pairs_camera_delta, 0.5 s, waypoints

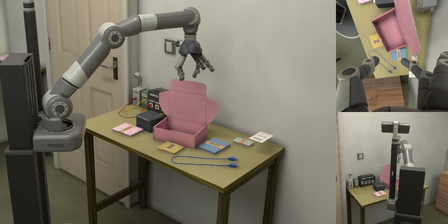R 105 -185 2178, -1 93 37, 80 -22 56, 57, tips 0 -46 176, 30 121 160, 0 34 178, -30 125 157. Camera 987, 2 -93 -37

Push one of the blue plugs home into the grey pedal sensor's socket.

position x=+78 y=+80 z=-68 rotation rx=+3.4 ry=+49.2 rz=+19.6 grip=-20 thumb thumb_x=+0 thumb_y=+14 thumb_z=-2 index index_x=+0 index_y=+2 index_z=-2 middle middle_x=+0 middle_y=-13 middle_z=-3 ring ring_x=+0 ring_y=-2 ring_z=+2
